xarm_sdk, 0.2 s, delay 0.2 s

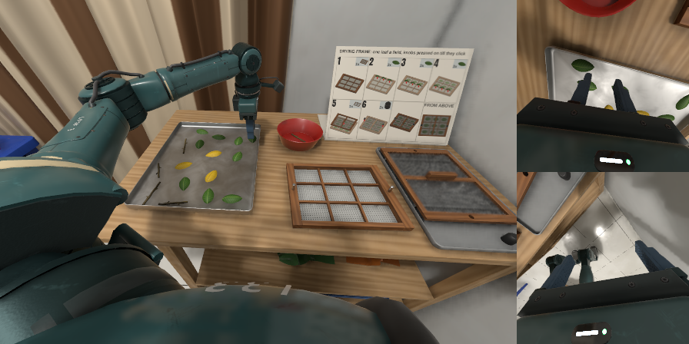R 418 -360 130, 0 0 -100, 0 -100 0, 110. L 548 350 71, 7 0 -100, -87 -49 -6, 40. Base. Head 32 44. Camera 99 44 410, 61 38 -70, 53 -85 0
right.set_servo_cartesian([418.4, -359.6, 129.8, -180.0, 0.0, -0.1])
right.set_gripper_position(850)
left.set_servo_cartesian([547.9, 350.4, 71.0, -176.3, -1.9, -60.8])
left.set_gripper_position(310)
base.move(0.0, 0.0, 0.0)
head.move(31.9, 44.0)

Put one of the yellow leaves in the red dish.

right.set_servo_cartesian([418.3, -359.7, 129.3, -180.0, 0.0, -0.1])
left.set_servo_cartesian([473.8, 415.7, 66.0, -179.6, -0.2, -57.1])
base.move(0.0, -0.1, 0.0)
head.move(31.8, 44.0)
